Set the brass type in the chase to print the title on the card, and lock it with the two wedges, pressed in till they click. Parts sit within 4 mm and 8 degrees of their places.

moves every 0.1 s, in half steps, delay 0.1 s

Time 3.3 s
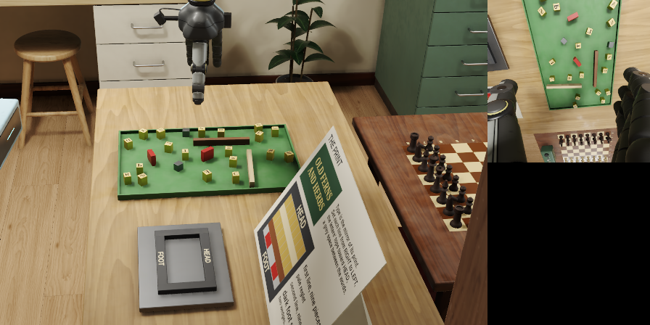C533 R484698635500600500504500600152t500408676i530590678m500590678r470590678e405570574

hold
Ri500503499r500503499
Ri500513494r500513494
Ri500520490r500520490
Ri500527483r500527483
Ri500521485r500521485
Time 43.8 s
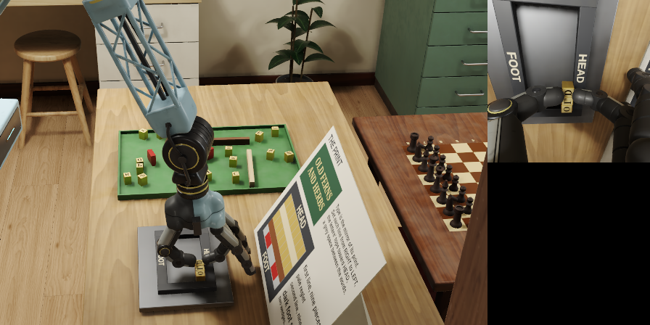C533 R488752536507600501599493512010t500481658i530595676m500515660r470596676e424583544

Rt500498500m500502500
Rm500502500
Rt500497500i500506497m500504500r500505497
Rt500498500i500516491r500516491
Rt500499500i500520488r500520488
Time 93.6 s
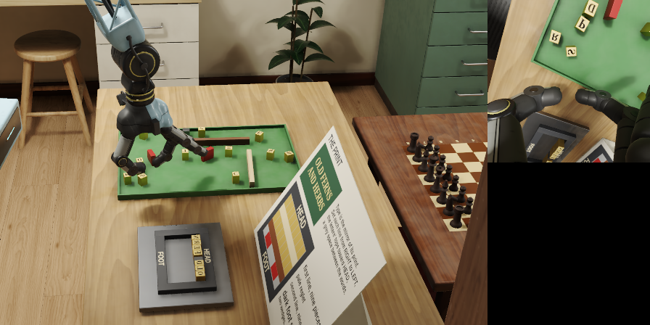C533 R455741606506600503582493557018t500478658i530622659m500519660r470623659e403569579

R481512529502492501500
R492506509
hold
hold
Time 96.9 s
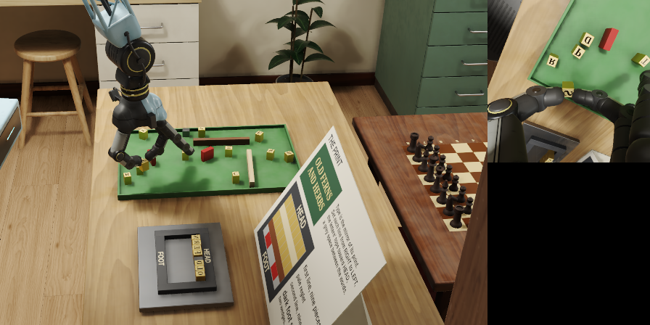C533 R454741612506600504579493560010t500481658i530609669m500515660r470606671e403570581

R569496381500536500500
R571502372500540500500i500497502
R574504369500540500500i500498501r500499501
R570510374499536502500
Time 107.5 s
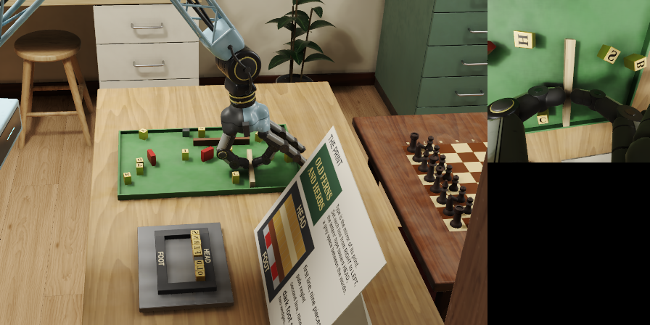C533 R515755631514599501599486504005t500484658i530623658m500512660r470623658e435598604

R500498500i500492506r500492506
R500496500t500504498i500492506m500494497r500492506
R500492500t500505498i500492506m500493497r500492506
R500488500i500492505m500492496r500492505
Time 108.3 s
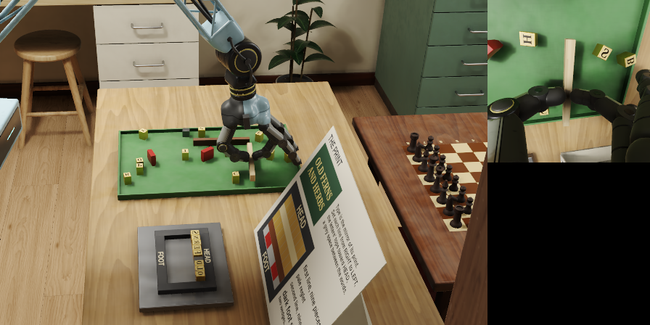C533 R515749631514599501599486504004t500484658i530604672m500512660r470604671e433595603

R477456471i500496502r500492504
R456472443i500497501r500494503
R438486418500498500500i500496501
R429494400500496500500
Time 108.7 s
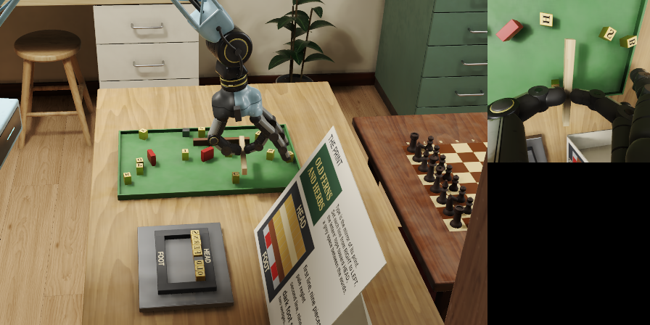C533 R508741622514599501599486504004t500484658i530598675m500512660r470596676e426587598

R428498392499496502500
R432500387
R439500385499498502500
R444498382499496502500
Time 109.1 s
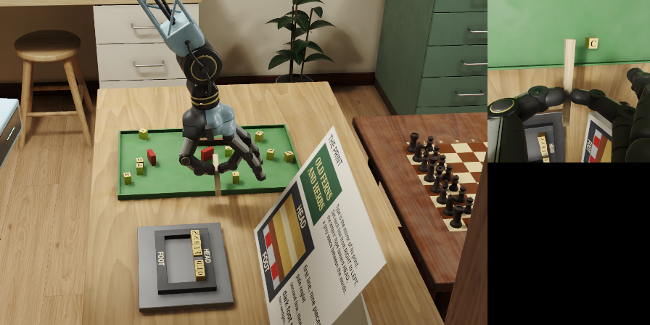C533 R493741599515599501599485507004t500484658i530594676m500512660r470595676e419579585

R450500381
R458500385500498503500e480484437
R463502384500498503500e482488444
R467504380499496502500e487492453
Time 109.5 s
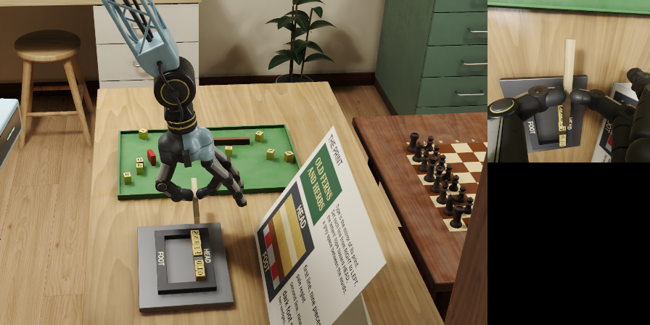C533 R483741574514599502599486509004t500484658i530594676m500512660r470595676e413574570

R471510378e496498455
R478516386500498500500e505504447
R485520408e510508446
R491516441
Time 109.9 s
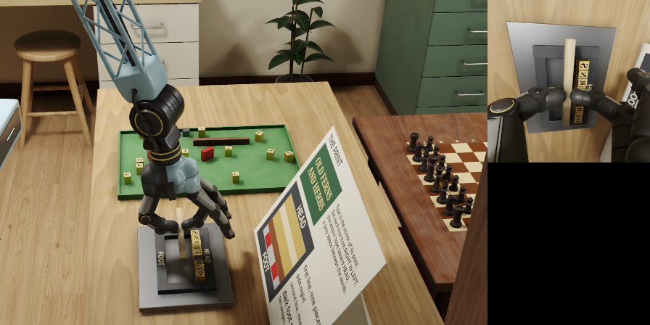C533 R478743549514599502598486511004t500484658i530594676m500512660r470595676e412573559

R496508473
R499502492497500500500
hold
hold
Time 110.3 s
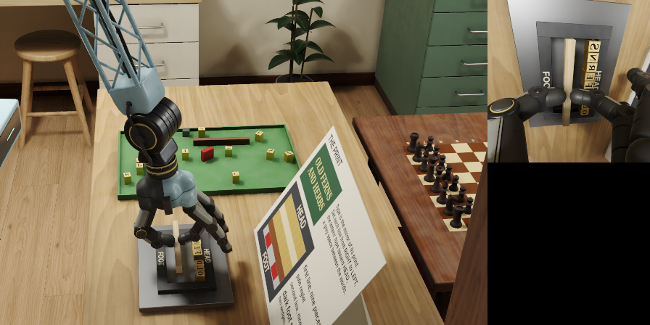C533 R477745543514599502598486512004t500484658i530594676m500512660r470595676e413574553

hold
R501506498504500501500
R501514498507498501500
R501520496510500500500
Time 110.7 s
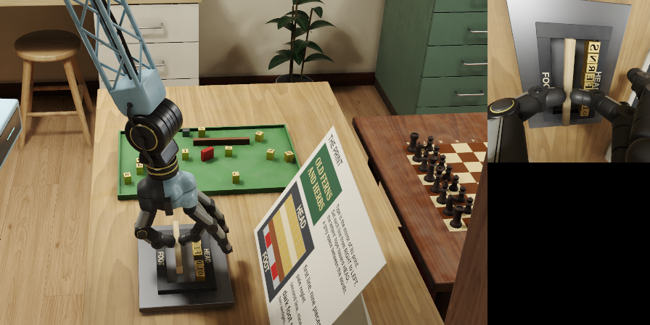C533 R477746543513599503598486511004t500484658i530594676m500512660r470595676e414575553

R501520498510500500500
R500514497
R501508496
R498508499498500499500m500493497
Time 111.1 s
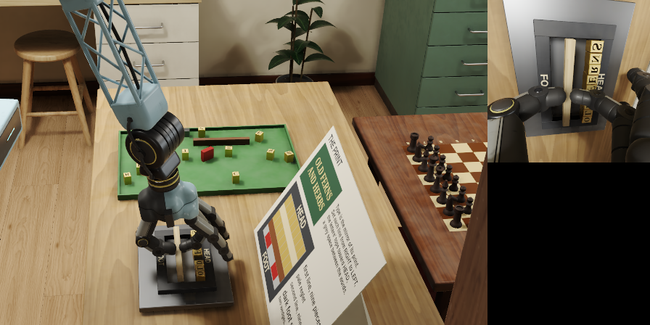C533 R477750543513599508598486511004t500484658i530594676m500512660r470595676e417578545

R500508500496500499500
R499510502493500499500
R499510504490500500500
R499510504493500499500
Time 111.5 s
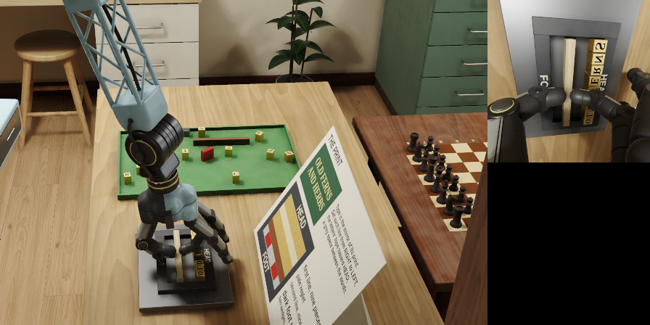C533 R477752543514599505598486512004t500484658i530594676m500512661r470595676e418578547

R500506503496500499500
hold
hold
R502498501t500504497m500495497
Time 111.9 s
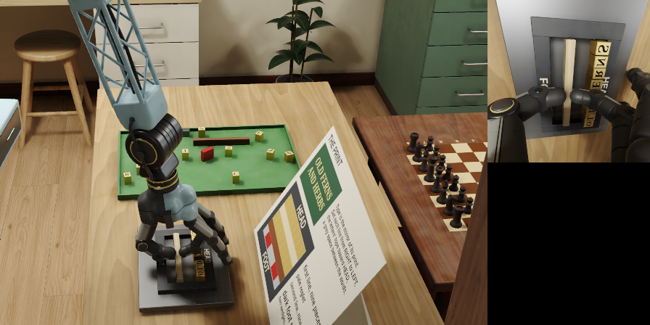C533 R477753543514599502598486512004t500484658i530594676m500512661r470595676e420579551

R503496500t500501499m500498499
R504494501500500497500t500499500m500501500
R504492501
R504492501501500496500t500498500
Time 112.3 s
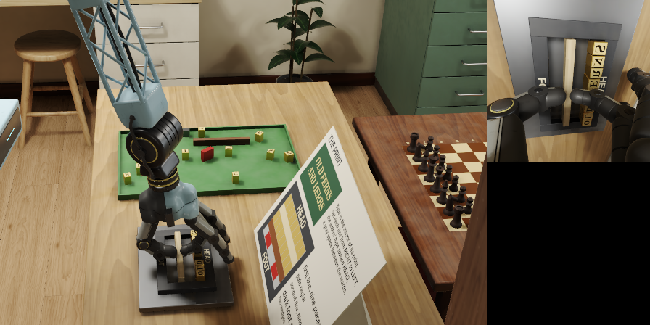C533 R478752543515599502598485512005t500484658i530594676m500512661r470595676e420578551

R507496501501500496500t500496500i500513494m500505500r500514493
R506500499501500496500t500493500i500520489m500508499r500517491
R507502501501500496500t500491500m500510499r500520487
R509502502t500491501i500515490m500509500r500514490
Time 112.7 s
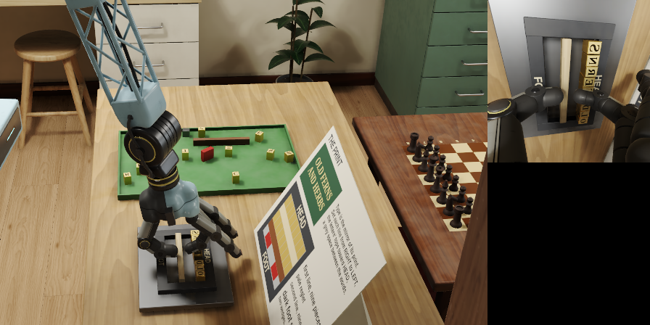C533 R479751543518598502598482512015t500479658i530609669m500518660r470608670e419578550

R512502502t500495500i500511492r500513490
R512502502t500497500i500509493
R513500500r500505496
R519500502i500503497m500501500
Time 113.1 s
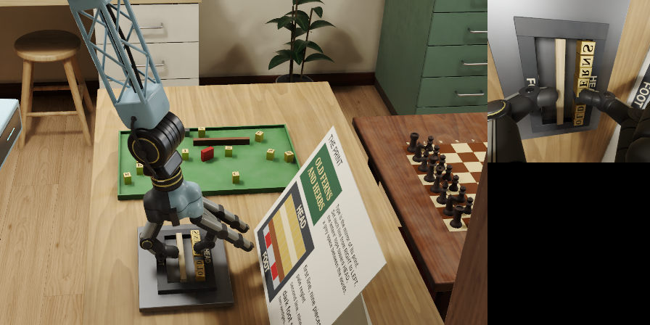C533 R482752544519598502597481512029t500473658i530622659m500525660r470623658e420579549

R526500503r500501499
R526500503
R519500502i500501499
Rr500502498
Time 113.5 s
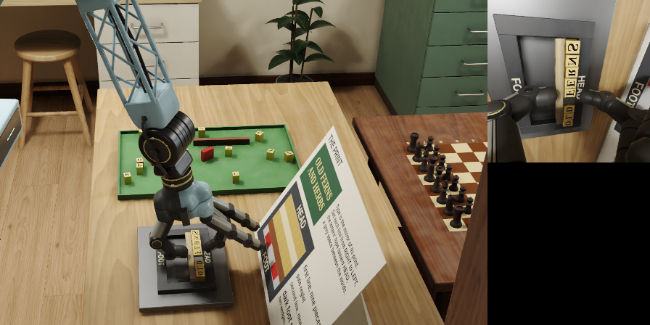C533 R487752544519598502598481512030t500472658i530624657m500526660r470623658e422580550

hold
R500500500t500502500
R496498499
R496490499t500503500
R496482499t500502499
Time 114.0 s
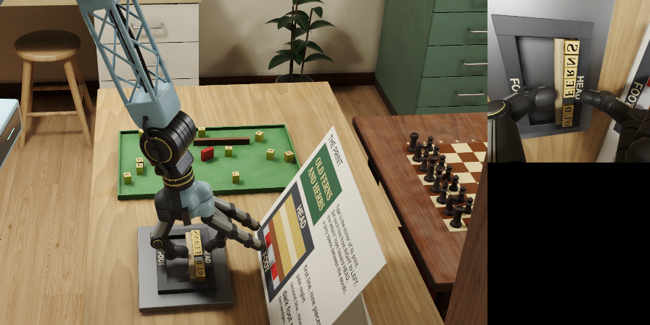C533 R487752544519598502597481512031t500471658i530624657m500526660r470623659e422580551

R496478499
R498478499t500499500
R500486500t500499500
hold
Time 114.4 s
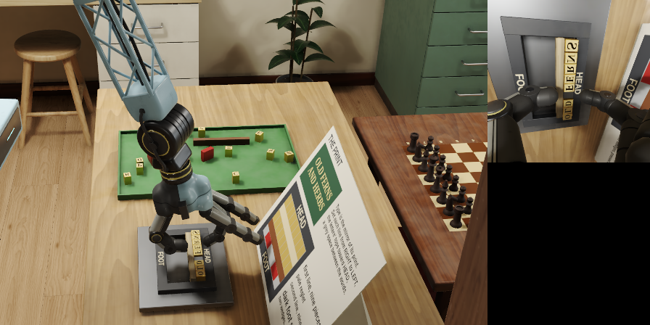C533 R486747544519598502597481512029t500473658i530624657m500526660r470623659e418577551

R500500500
hold
Rt500502500m500498500r500502498
R500494500t500505500m500495500
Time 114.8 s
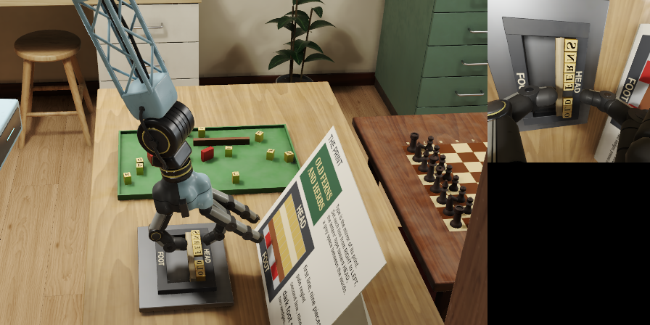C533 R486747544519598502597481512030t500472658i530624657m500526660r470623659e418577552

R499486502500498500500m500495500
R496474507500494500500t500504500m500496500
R493466521500488500500t500499500m500498499r500502498
R484470551499470502500t500501499i500497503m500495498r500500499
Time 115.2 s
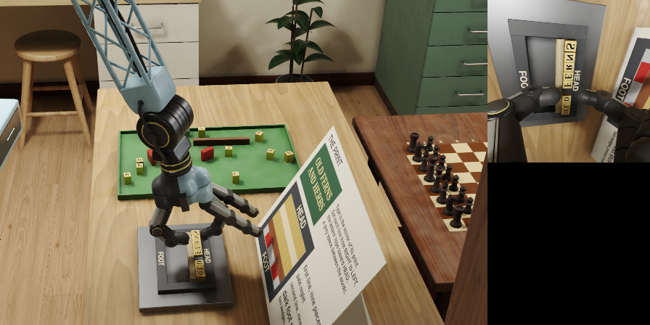C533 R486743545519598503597481515020t500477658i530624657m500520660r470622659e415575552

R474480582499452502500t500501500i500501500m500499500r500503497
R465492609499436504500t500501500i500501500m500499500r500503497
R459498622499426504500t500502500m500502501r500503497
R459500629499422504500t500501500r500503497
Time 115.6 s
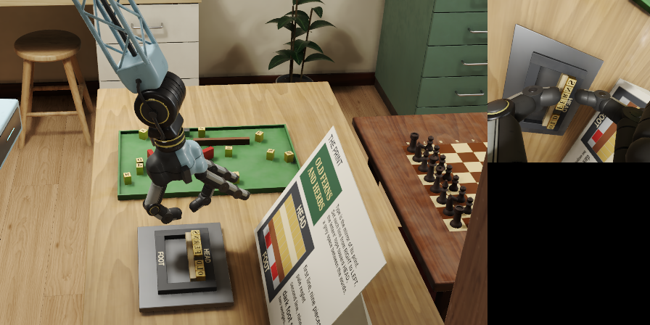C533 R479739564515599508585483550018t500477658i530625656m500518660r470620661e409572555

R457500631499422504500r500503497
R457500631499424504500i500502498r500503497
R459500632499424502500r500503497
R459500632499422502500r500503497
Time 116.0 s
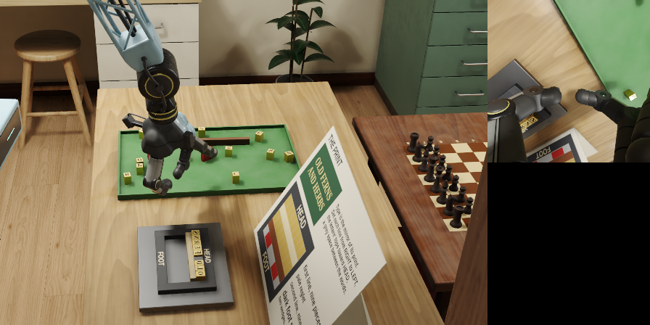C533 R470739592507599512544486589018t500478658i530623659m500520660r470617663e409571560

R457502631497422503500
R457502631497422503500r500505496
R459500632497424500500e523514550
R459500632498424499500e522516555
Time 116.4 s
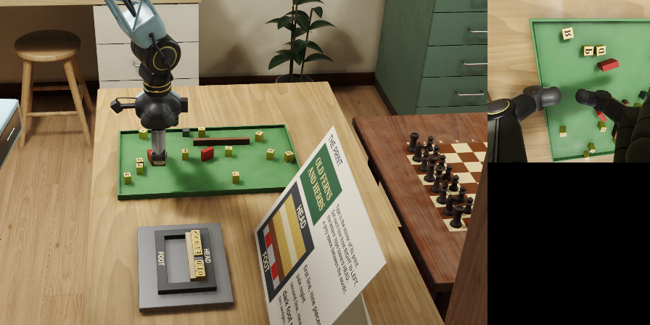C533 R461739620499599511488489599018t500478658i530623659m500520660r470617663e413573569

R459500632498424499500r500505496e527520556
R457504631497424500500r500505496e532528555
R459508629498426499500e536532560
R463516617498432499500e536536560
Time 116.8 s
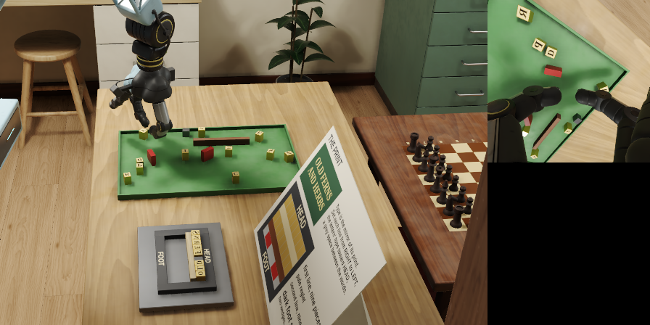C533 R451740648494600506436492576018t500478658i530623659m500520660r470624658e418578582

R468522598501442498500e533536558
R478520565501462498500r500502498e524528540
R488512534501482498500e513514521
R495504512501494498500e505506507
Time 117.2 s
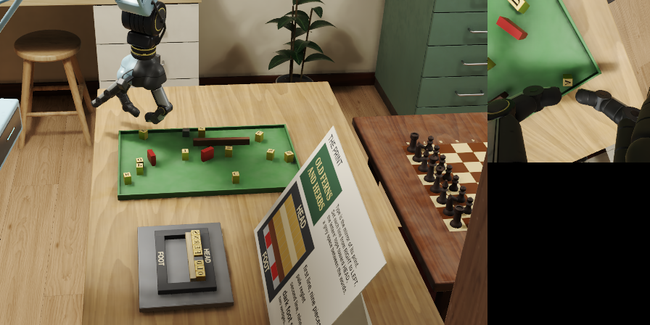C533 R445744666494600503413493548018t500478658i530623659m500520660r470623659e425585594

Re502502501
R500500500502500501500r500503497
hold
hold
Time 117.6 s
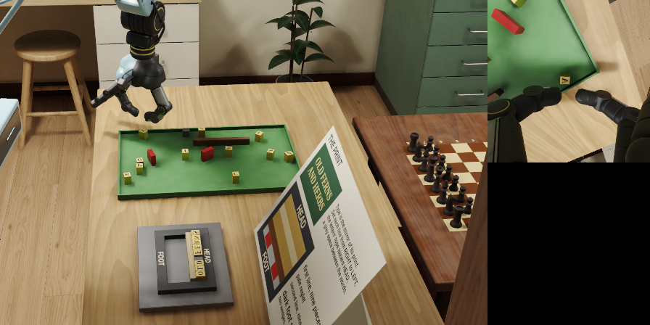C533 R445744667494600503412493547018t500478658i530623659m500520660r470623659e426586595

R500508497
R501520496
R503530497
R503532497
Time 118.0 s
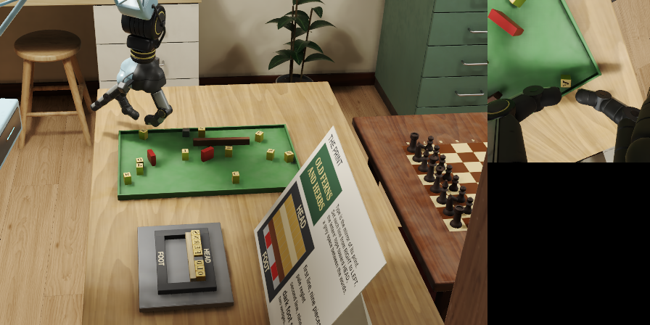C533 R445747667493600503412493547018t500478658i530623659m500520660r470622659e427587595

R501530498
R500526497
R500516500
R500508500
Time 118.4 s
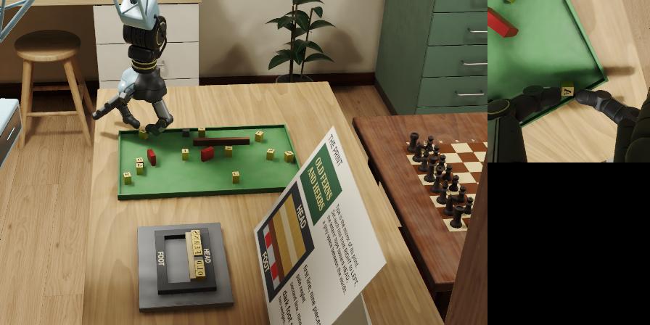C533 R446753666493600503412493547018t500478658i530623659m500520660r470622659e430591598

R500504500
hold
R498500499
hold
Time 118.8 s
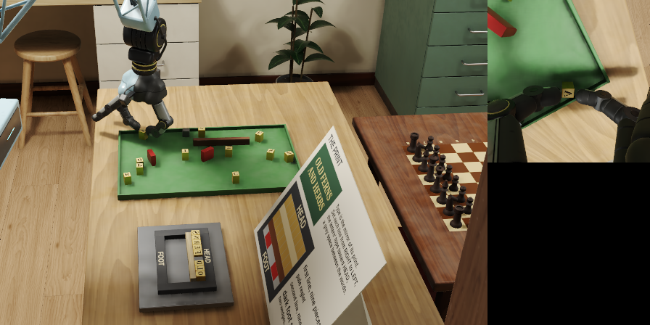C533 R446754666494600503412493547018t500478658i530623659m500520660r470622659e430591599

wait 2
Rt500504500i500502498m500497500r500502498
Rt500505500m500495500
Rm500495500
Rt500504500i500502498m500495500r500503497
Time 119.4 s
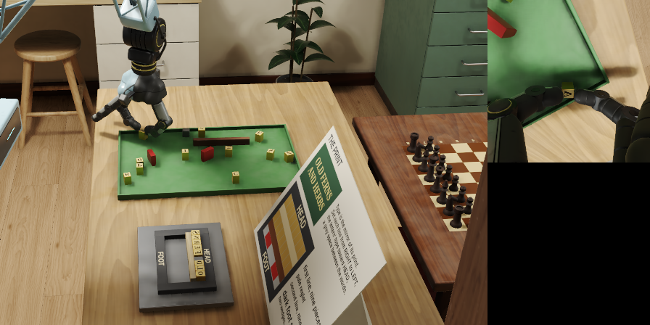C533 R445754666494600503412493547012t500481658i530622659m500517660r470621660e430591599

Rt500499499m500499499
Rt500501499i500501499m500496498r500502498
Rt500501498i500498501m500496497r500499501
Rt500503499i500496503m500495498r500497502
Rt500503498i500496504m500494497r500496503
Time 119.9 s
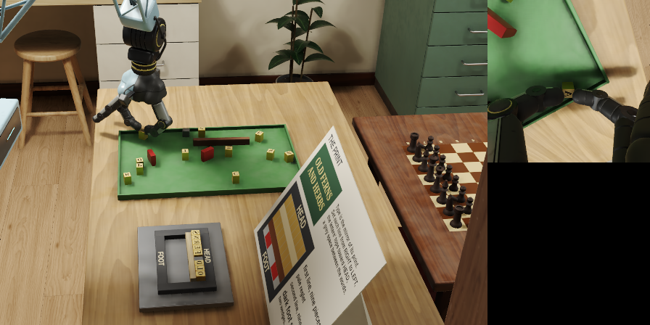C533 R445754666494600503412493547010t500481658i530618663m500515660r470620662e430591599

R500496500t500504498i500497502r500494504
R500492500i500497502m500493497r500492506
R500488500t500505498i500494504m500492497r500492505
R501478498i500492505r500492505
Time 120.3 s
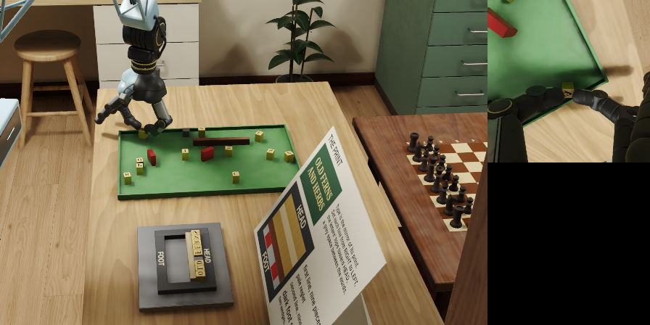C533 R445753666494600503412493547010t500481658i530613667m500515660r470612667e430591598

R501462498i500492505m500492496r500492505
R501452496500504500500i500493504r500492505
R502448488500508500500i500494503r500492504
R508458465500518500500
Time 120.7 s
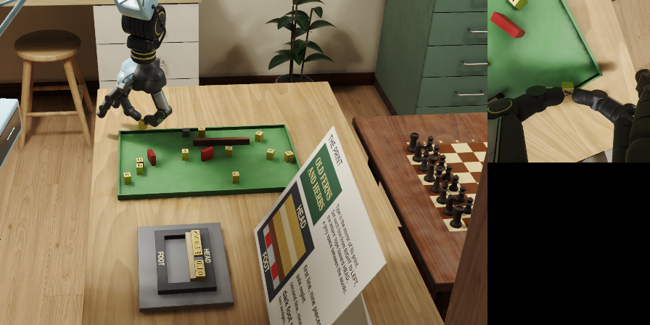C533 R446745666494600504413493549010t500481658i530603672m500515660r470602673e427587595

R516472430500534500500i500495502
R523486400499552502500i500495502r500496502
R529494379499562502500
R533498369500568500500i500497501r500497501
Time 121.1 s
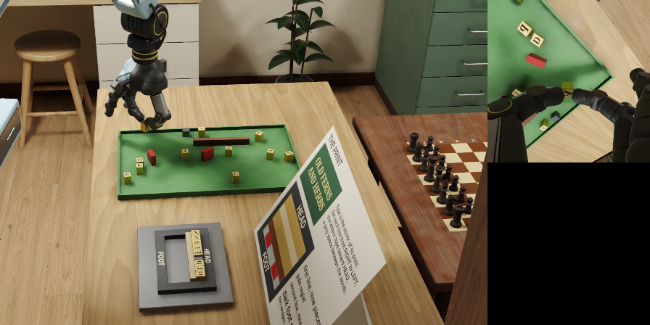C533 R450740649495600505431493572010t500481658i530597675m500515660r470596676e420579585

R532498366500568500500
R530500366499568502500
R530500369499568502500
R531500368498570499500
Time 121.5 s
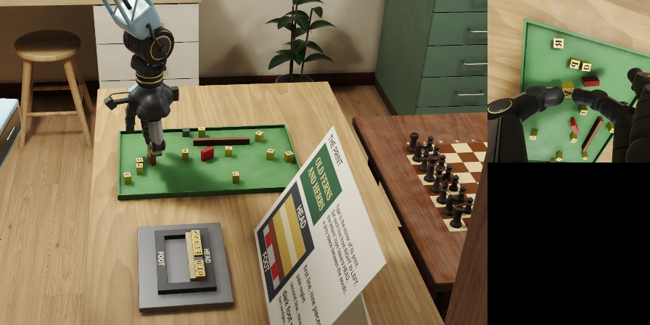C533 R457740621498600507475492597010t500481658i530595676m500515660r470594676e413574574

R531498368498570499500
R530498369497568500500
R531500368497568500500e486494473
R531500368498568499500e490496474
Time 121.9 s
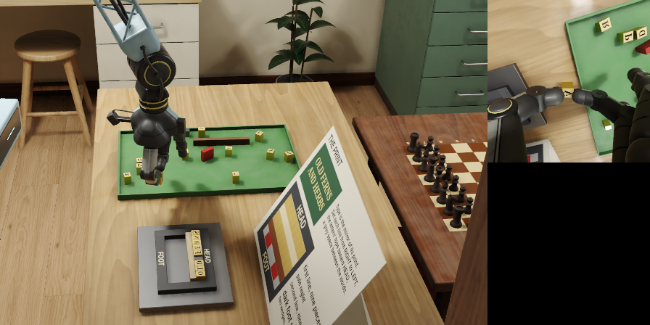C533 R463739593501600507526493596010t500481658i530595676m500515660r470594676e408571564

R533498369498568499500e496498471
R533498369497568500500e501502470
R533500369499570502500e504506473
R533502369498568499500
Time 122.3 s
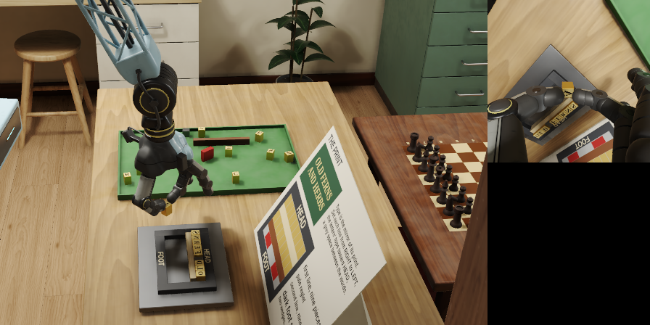C533 R470739564504600505570493571010t500481658i530595676m500515660r470594676e407571557

R530504369498568499500
R529512376497564500500
R528520391497558500500
R522520420497542500500
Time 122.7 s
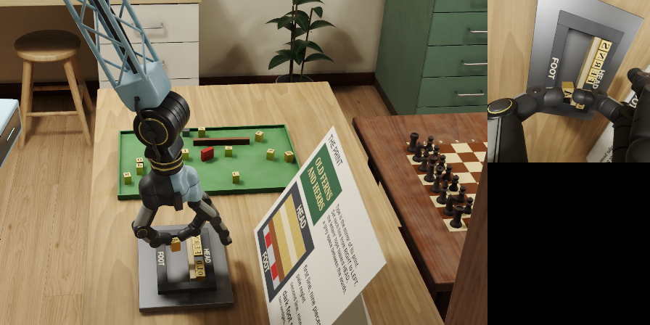C533 R477741537506600503596493529010t500481658i530595676m500515660r470594676e411573550

R513514453498524499500
R505508481498510499500
R501502496
R500500500
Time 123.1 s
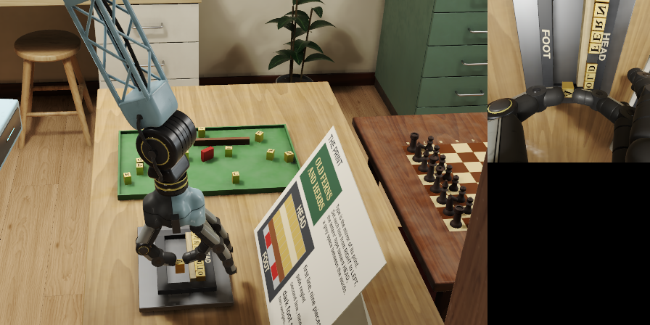C533 R479744528507600501599493512010t500481658i530595676m500515660r470594676e416577547

hold
hold
R504508501
R509516502
R509522502500502500500
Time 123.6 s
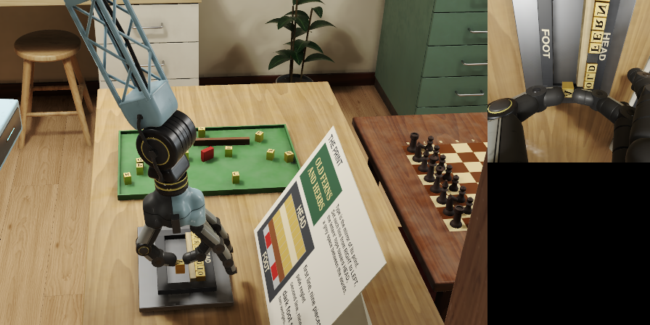C533 R479745528507600501599493513010t500481658i530595676m500515660r470594676e416577547

R506524499
R504522498
R504520498
R504514498
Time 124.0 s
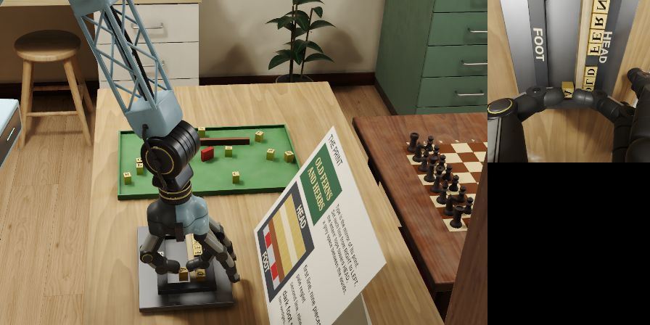C533 R481749528507600501599493512010t500481658i530595676m500515660r470594676e421580546

R504508498
hold
hold
Rt500504498m500494497
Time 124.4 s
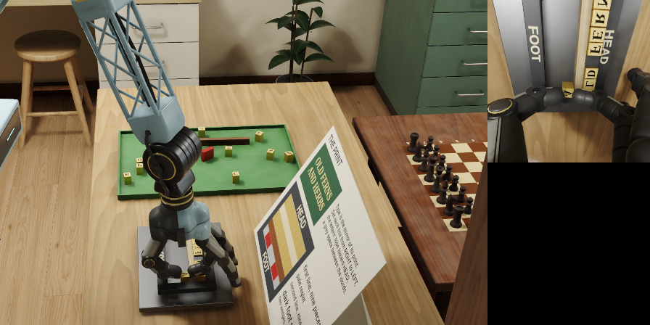C533 R482752528507600501599493512010t500481658i530595676m500515660r470594676e423582545

Rt500501499m500498499
Rt500499500m500501500
hold
Rt500499500m500502500
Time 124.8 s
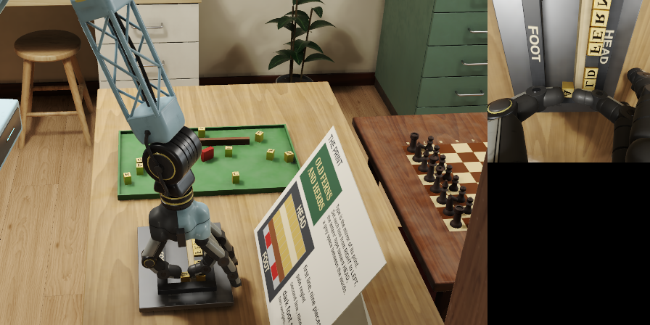C533 R482752528507600501599493512010t500481658i530595676m500515660r470594676e423582545

Rt500498500m500502500
Rt500496500m500504500
Rt500497500m500504500
Rm500504500
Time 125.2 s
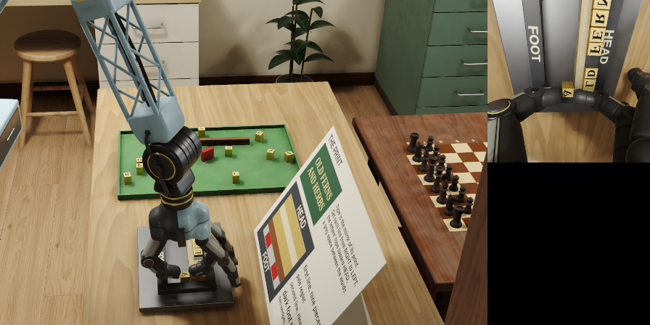C533 R482752528507600501599493512015t500478658i530595676m500517660r470594676e423582545

Rm500504501
hold
R500490500
R500478500500498500500
R499458507500494500500i500510495m500500501r500510495
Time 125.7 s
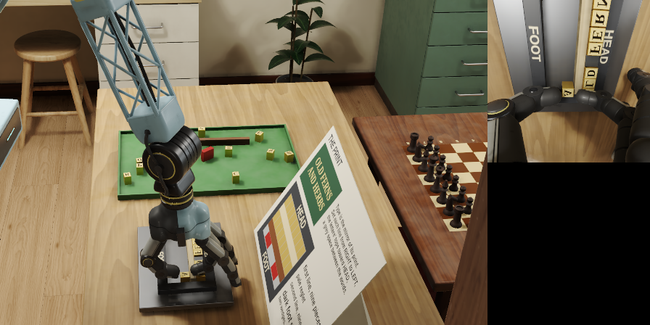C533 R482751528507600501599493512020t500477658i530595676m500521660r470594676e422581545

R501446521500486500500t500501500i500517491m500499500r500517491
R500452554500468500500i500517490r500517491
R501468587500448500500i500516490m500499499r500516489
R502484613499430502500i500513491r500514490
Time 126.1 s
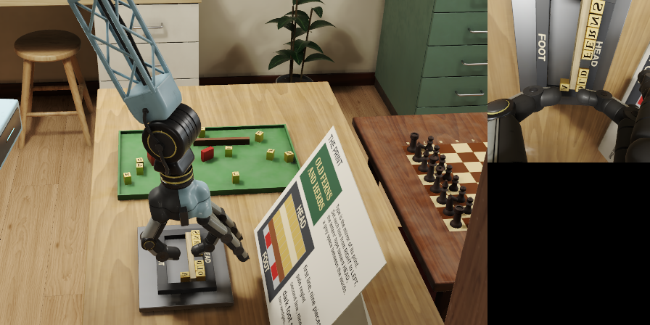C533 R482741533507600502597492524019t500478658i530609668m500521661r470609669e414576548

R501494628500420503500i500510492r500511491
R500500635502416501500
R502502636502414501500i500503497
R502502636502416501500i500504496r500503497
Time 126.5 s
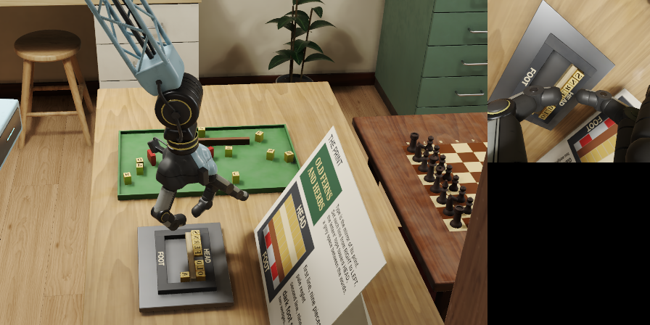C533 R482739559505600505569493572018t500478658i530621660m500520660r470621660e413574554

R503500637502416501500r500503497
R502500636503416500500
R502500636503416500500i500505496
R502500636503416500500r500503497e536520535
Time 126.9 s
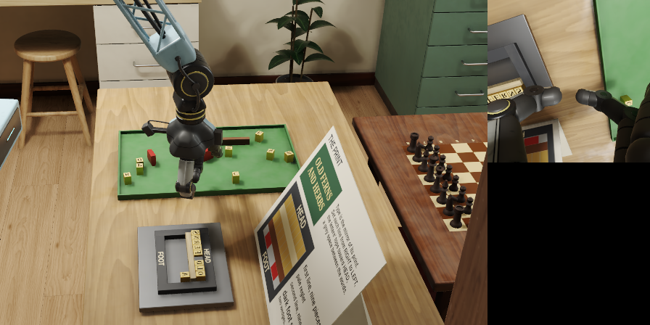C533 R482739589501600506512494599018t500478658i530621660m500520660r470619662e418577559

R502500636500416500500i500503497e541524539
R503502637500416500500r500503497e543530536
R502502636502416501500r500507494
R502500636503418500500
